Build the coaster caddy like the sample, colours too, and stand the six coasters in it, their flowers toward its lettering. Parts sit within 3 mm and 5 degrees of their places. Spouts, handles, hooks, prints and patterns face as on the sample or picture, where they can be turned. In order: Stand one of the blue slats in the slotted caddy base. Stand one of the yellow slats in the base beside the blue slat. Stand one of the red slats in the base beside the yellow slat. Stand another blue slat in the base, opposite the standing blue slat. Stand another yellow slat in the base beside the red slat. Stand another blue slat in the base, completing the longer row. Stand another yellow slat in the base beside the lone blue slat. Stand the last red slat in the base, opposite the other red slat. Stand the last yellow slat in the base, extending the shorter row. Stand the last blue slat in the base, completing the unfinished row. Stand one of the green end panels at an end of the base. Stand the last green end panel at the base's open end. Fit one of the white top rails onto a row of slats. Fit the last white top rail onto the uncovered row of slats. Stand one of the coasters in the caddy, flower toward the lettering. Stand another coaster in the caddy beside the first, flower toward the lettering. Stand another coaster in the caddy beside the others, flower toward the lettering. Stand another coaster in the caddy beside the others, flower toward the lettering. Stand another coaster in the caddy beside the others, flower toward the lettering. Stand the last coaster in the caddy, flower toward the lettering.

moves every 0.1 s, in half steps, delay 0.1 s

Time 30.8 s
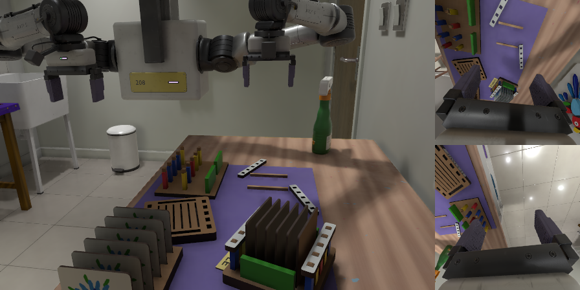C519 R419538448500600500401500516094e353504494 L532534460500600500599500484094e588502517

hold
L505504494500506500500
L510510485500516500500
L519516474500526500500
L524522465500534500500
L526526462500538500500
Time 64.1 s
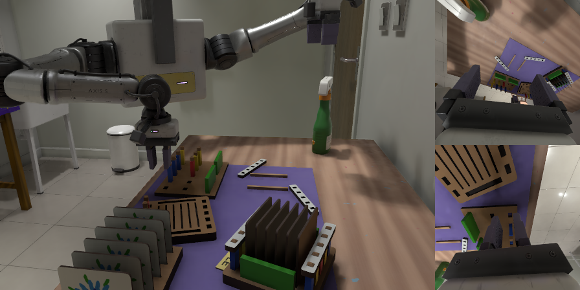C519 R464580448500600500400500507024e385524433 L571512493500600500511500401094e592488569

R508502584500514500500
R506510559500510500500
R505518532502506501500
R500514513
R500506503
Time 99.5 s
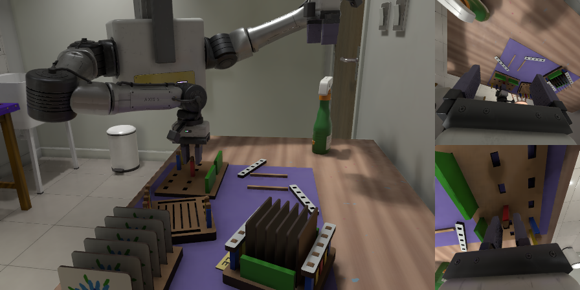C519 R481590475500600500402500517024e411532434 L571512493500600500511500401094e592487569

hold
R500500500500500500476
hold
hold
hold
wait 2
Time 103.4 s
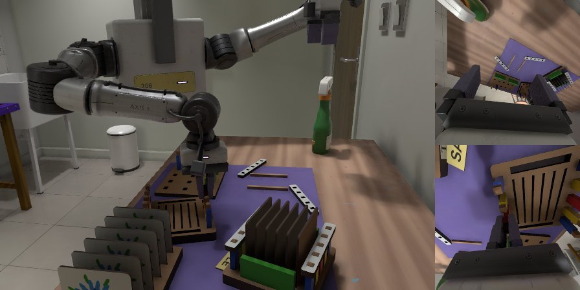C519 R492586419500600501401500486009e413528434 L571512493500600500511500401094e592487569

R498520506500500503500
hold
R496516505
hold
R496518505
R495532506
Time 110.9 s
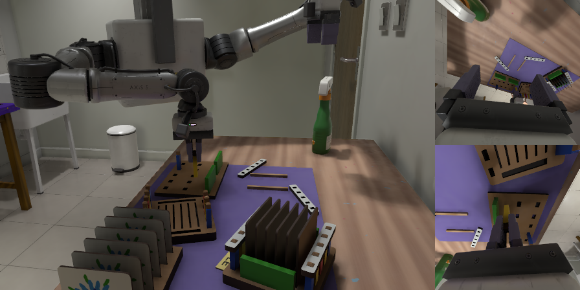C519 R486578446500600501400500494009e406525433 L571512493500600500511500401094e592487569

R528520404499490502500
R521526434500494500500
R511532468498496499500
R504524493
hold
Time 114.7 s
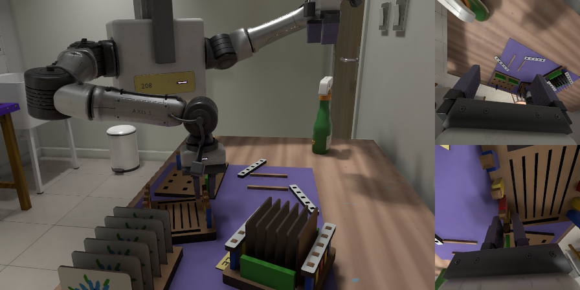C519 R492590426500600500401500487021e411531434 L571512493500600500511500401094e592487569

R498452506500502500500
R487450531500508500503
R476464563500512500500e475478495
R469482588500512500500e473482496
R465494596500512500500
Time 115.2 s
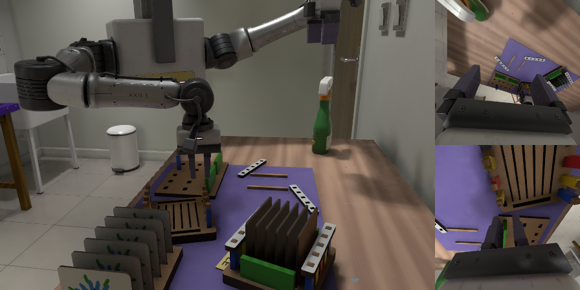C519 R488580437500600499400500494021e406525433 L571512493500600500511500401094e592487569

R464500600502514501503
R463500602502514501500
R464502603503514500500
R464502600501514498500
R463502602500514500500
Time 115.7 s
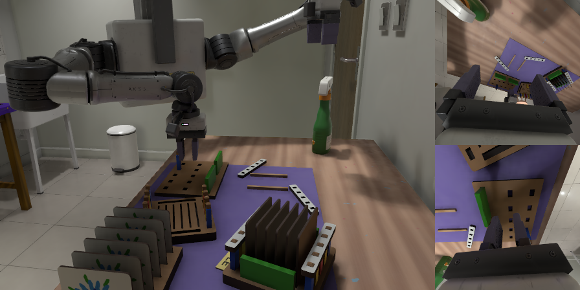C519 R479580463500600500400500506024e403526433 L571512493500600500511500401094e592487569

R464502600502512501500e519500502
R466500594502512501500e526500503
R471502582502512501500e526510503
R479512560502508501500
R490516534500504500500
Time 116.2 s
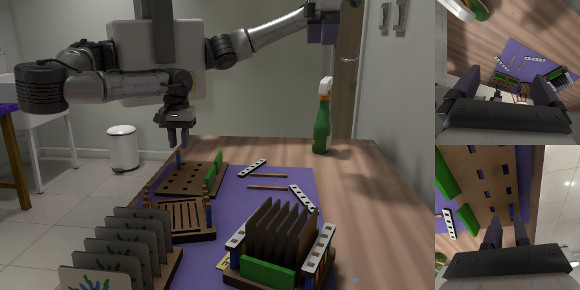C519 R471580486500600500401500516024e408528433 L571512493500600500511500401094e592487569

R495514512500502500500
hold
hold
hold
hold
R500518500
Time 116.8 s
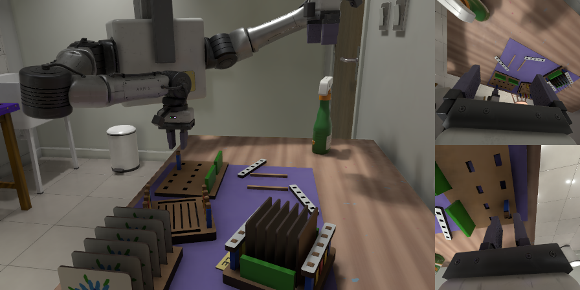C519 R470582487500600500401500517024e409530434 L571512493500600500511500401094e592487569

R500536500
R502542501
R502536501
R500522500
hold
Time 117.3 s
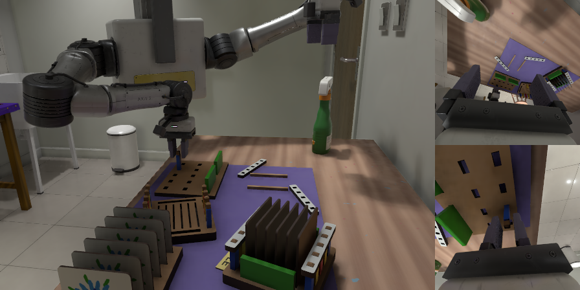C519 R470590488500600500401500517024e409535434 L571512493500600500511500401094e592487569

hold
R500500500500502500476
hold
hold
hold
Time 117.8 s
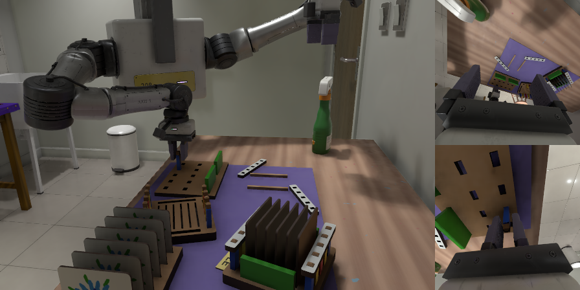C519 R470591488500600500402500518011e409536434 L571512493500600500511500401094e592487569

hold
hold
R501496498
R502478494500498500500
R507460482500496500500
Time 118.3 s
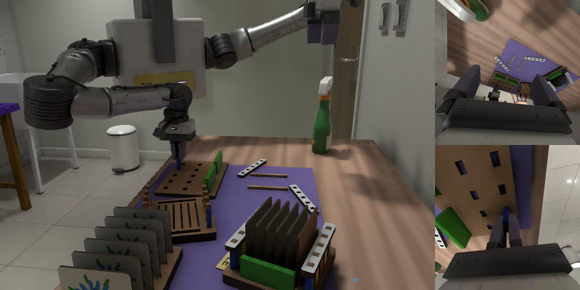C519 R471589487500600500402500517009e409535434 L571512493500600500511500401094e592487569

R519466448500490500500
R532482415500486500500e477466494
R539492400500484500500
R539492400498484499500
R540494401500484500500
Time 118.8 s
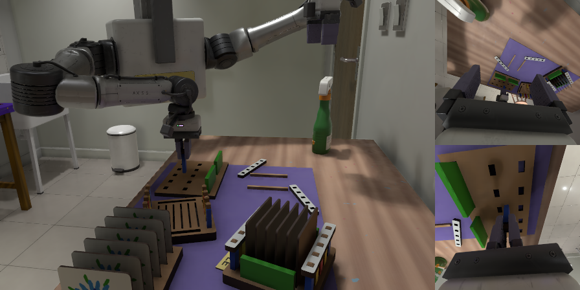C519 R477584470500600500400500507009e405528433 L571512493500600500511500401094e592487569

R539494400500484500500
R539492400498484499500
R539492400498484499500
R538494407498486499500e524490502
R533498416500486500500
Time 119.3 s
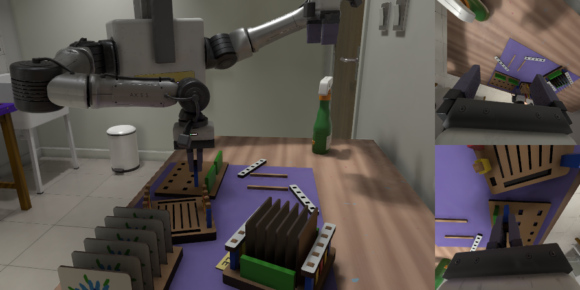C519 R488582441500600501400500492009e407526433 L571512493500600500511500401094e592487569

R521510443500490500500
R511524470498494499500
R504522493
hold
hold
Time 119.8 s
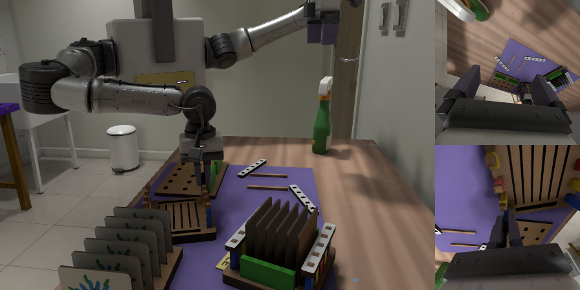C519 R491585433500600500401500487009e409528434 L571512493500600500511500401094e592487569

hold
hold
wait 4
R500506500502500501500
R500512500
R500510500
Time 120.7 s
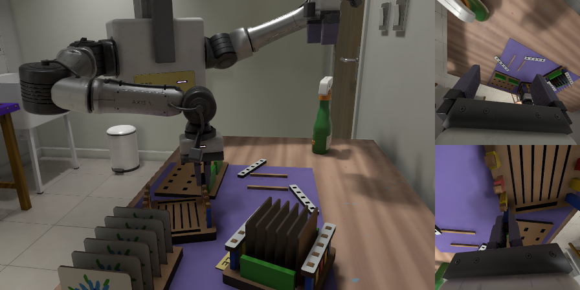C519 R491586433500600501401500487009e410528434 L571512493500600500511500401094e592487569

R500504497
R500510500
R497518503
hold
R497516503502500501500
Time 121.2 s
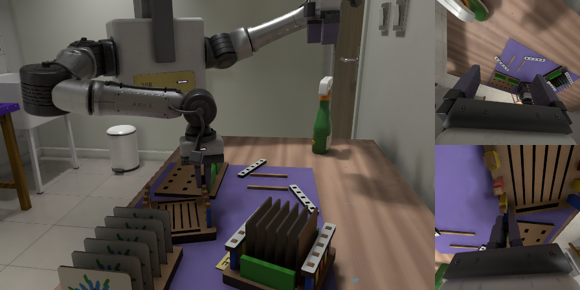C519 R491587433500600500401500487009e410529434 L571512492500600500511500401094e592487569

hold
hold
R495530506
R494546508
R492552509503500503500
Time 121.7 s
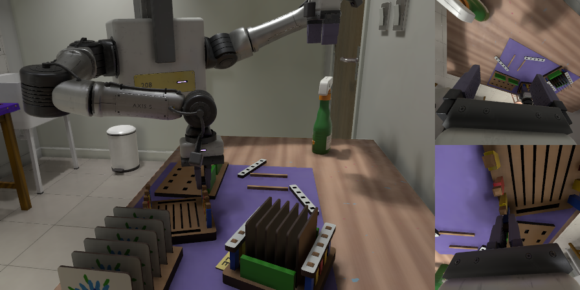C519 R491588433500600500401500487009e410529434 L571512492500600500511500401094e592487569

R491552511505500504500
R491544511
R491544511
hold
hold
R495522506503500503500
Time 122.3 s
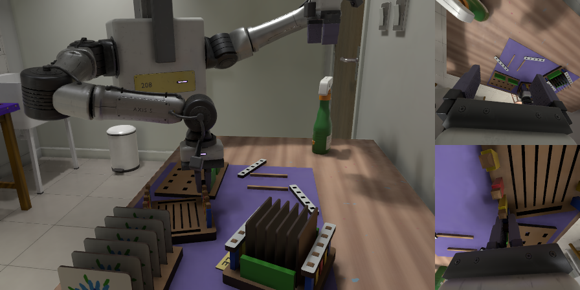C519 R491590433500600500401500487009e410531434 L571512492500600500511500401094e592487569

R499504502502500501512e503494500
R500500500
hold
hold
R500500500500500500500
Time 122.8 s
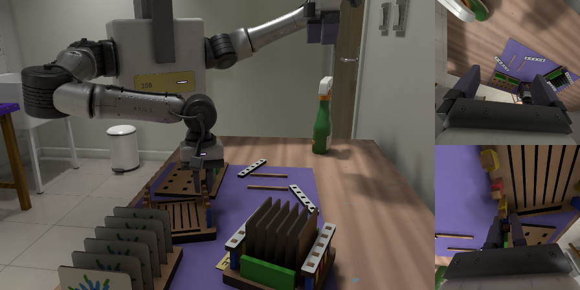C519 R491590433500600501401500487020e410530434 L571512493500600500511500401094e592487569

hold
R500496500
R502472501500504500500
R502450510500508500500
R507456545500518500503
R512476585500528500500
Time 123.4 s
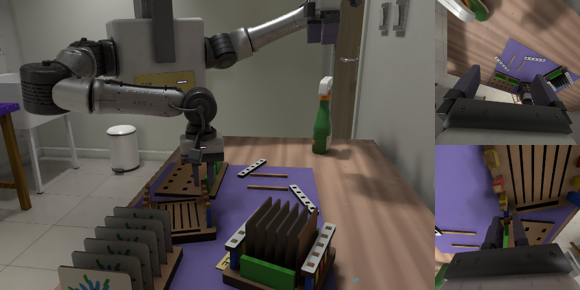C519 R491583434500600500400500491021e410526434 L571512493500600500511500401094e592487569

R515490608500532500500e527496504
R514498600500530500500e532496505
R507514563500524500500
R503530528500516500500
R499524507
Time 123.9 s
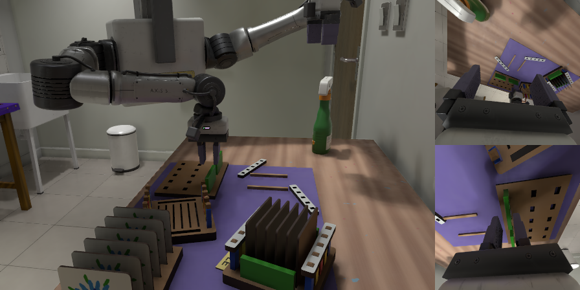C519 R494582455500600500401500514024e416526434 L571512493500600500511500401094e592487569

hold
hold
hold
hold
R500514500
R503526500500502500500
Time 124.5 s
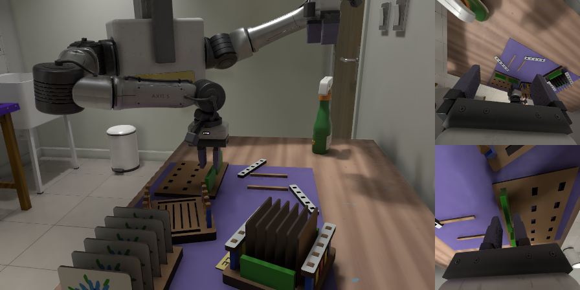C519 R494585456500600500401500517024e416528435 L571512493500600500511500401094e592487569

R502530501
R500526500
R498516499
R500506500
hold
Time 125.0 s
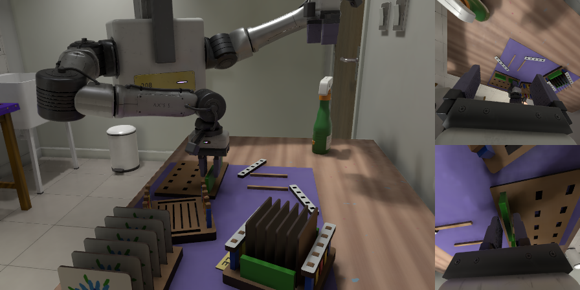C519 R494591456500600500402500518024e416532435 L571512493500600500511500401094e592487569

R500500500500500500476
hold
hold
hold
hold
hold
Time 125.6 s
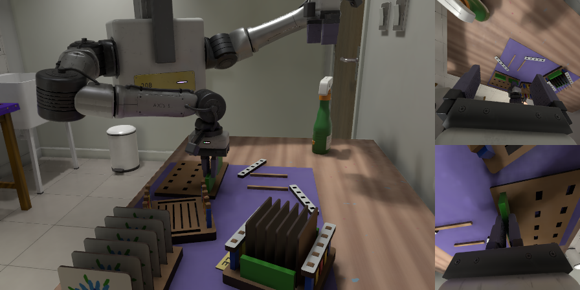C519 R494591456500600500402500518008e416532435 L571512493500600500511500401094e592487569

hold
hold
R500488500500498500500
R500468500500494500500
R500452500500484500500
R500444500500474500500
